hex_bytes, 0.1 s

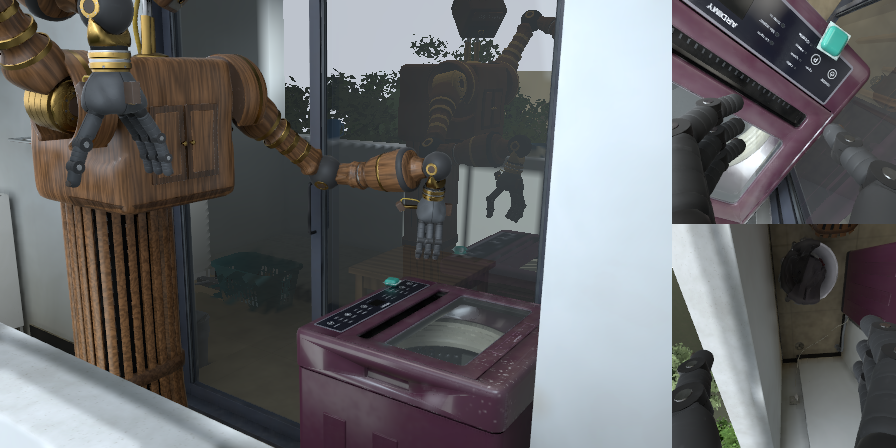R -329 147 972, 0 100 0, 60 0 80, 126, tips 0 -75 145, 23 74 147, 0 74 147, -23 74 147. L 248 472 1711, -7 98 18, 8 -17 98, 72, tips 0 46 145, 23 -44 147, 0 -44 147, -23 -44 147. Camera 1515, 0 23 97, 100 0 0

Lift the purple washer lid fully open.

8008008008008008000008008008008008008008008008008008008007F47C98DD7F28455EB6C9800800800800800800800800800800800800
